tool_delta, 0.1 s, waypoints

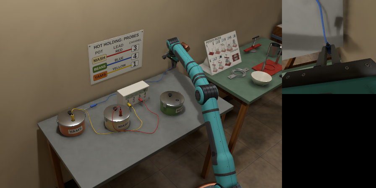R 313 1142 1942, 16 96 22, -63 -7 77, 13. Base. Camera 1234, 2 59 80, 100 -4 0

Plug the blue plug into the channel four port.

R503500495500500499487 B500500500
